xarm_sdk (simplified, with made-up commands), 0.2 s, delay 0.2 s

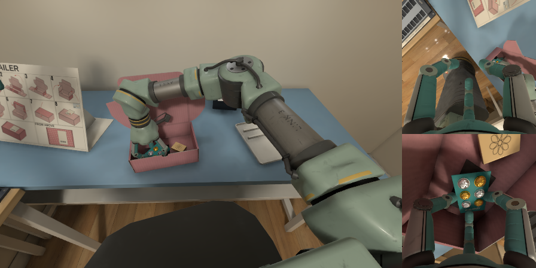R 513 56 26, -1 0 -100, -100 4 0, 46, tips 0 -33 146, 32 20 146, -19 12 143. L 460 298 344, 17 0 -99, 92 -34 16, 44, tips 0 30 147, 25 -15 147, -26 -15 147. Base. Head -15 46. Camera 104 -19 513, 67 -18 -72, -26 -97 0
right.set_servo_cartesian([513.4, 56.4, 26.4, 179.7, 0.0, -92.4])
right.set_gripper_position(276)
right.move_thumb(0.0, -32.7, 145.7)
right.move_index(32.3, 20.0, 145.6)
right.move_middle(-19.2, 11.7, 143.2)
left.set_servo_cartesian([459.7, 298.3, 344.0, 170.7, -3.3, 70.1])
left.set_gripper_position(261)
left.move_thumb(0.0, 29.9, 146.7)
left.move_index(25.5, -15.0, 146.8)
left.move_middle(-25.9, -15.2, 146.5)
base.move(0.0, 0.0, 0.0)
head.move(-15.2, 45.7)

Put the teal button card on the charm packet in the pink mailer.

right.set_servo_cartesian([513.1, 56.7, 16.6, 179.8, 0.0, -92.4])
right.set_gripper_position(188)
right.move_thumb(0.0, -25.5, 143.8)
right.move_index(22.8, 12.9, 143.6)
right.move_middle(-20.1, 11.6, 143.8)
left.set_servo_cartesian([459.4, 298.2, 344.1, 170.7, -3.4, 70.1])
left.set_gripper_position(264)
left.move_index(26.2, -15.2, 146.8)
left.move_middle(-26.6, -15.1, 146.8)
